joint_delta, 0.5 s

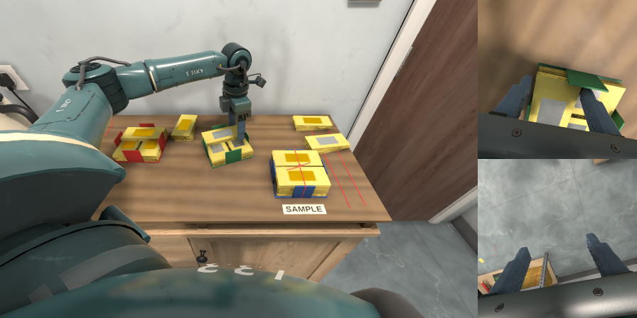R joints 115 100 -84 131 -72 115 -85, 252 -399 1039, 1 0 -100, 87 50 1, 76. L joints 82 56 -82 85 -94 92 -5, 510 346 901, 0 0 -100, -56 -83 0, 66. Torso joints 349. Base. Head 35 45. Camera 96 47 1279, 58 41 -71, 57 -82 0

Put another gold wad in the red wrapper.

R500500500500500500501500 L534518517511517547422510 B500500500
